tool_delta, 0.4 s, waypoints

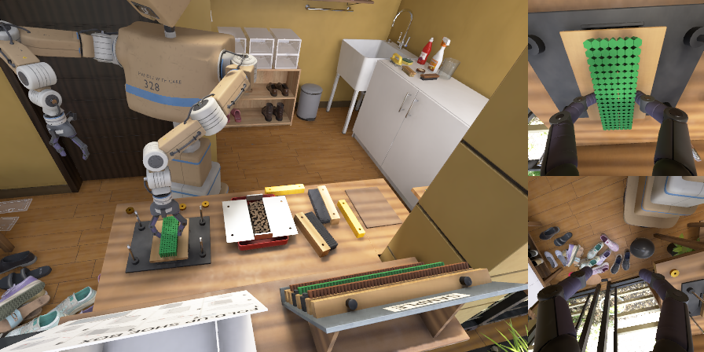R -672 704 819, 0 100 0, 99 0 -13, 69, tips 0 -43 146, 0 43 146. L -268 831 571, 4 98 -20, 99 0 17, 49, tips 0 33 145, 0 -33 146. Base. Camera 1689, 6 68 73, 100 -8 0

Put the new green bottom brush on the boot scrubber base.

R500500500500500500501t500499500i500500500 L501500507500500500485t500467488i500546479
